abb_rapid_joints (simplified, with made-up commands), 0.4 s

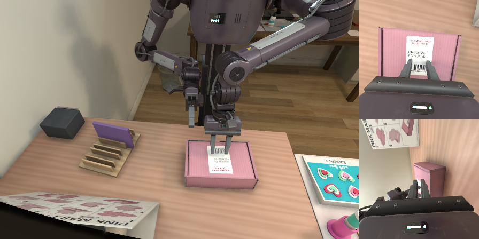R joints -9 31 -50 124 49 -36 -85, 470 -107 974, 91 8 -41, -41 -3 -91, 8. L joints 93 7 -111 79 -66 -11 -14, 557 -4 947, 30 2 -95, 6 -100 0, 36. Torso joints 806. Base. Camera 970 -85 1498, -70 -9 -71, -11 99 -2
T_ROB_R: MoveAbsJ [-8.7,31.2,-50.0,124.5,48.8,-36.2,-84.7], v10, fine, tool0;
T_ROB_R: g_MoveTo 8.0;
T_ROB_L: MoveAbsJ [93.2,7.1,-111.2,79.4,-65.7,-10.6,-13.8], v10, fine, tool0;
T_ROB_L: g_MoveTo 36.2;
Set_torso [805.9];
Set_base [0.0,0.0,0.0];

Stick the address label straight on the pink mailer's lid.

T_ROB_R: MoveAbsJ [-8.6,31.2,-49.9,124.2,48.7,-36.1,-84.4], v10, fine, tool0;
T_ROB_R: g_MoveTo 9.0;
T_ROB_L: MoveAbsJ [91.7,7.6,-112.1,83.4,-65.2,-13.6,-10.6], v80, fine, tool0;
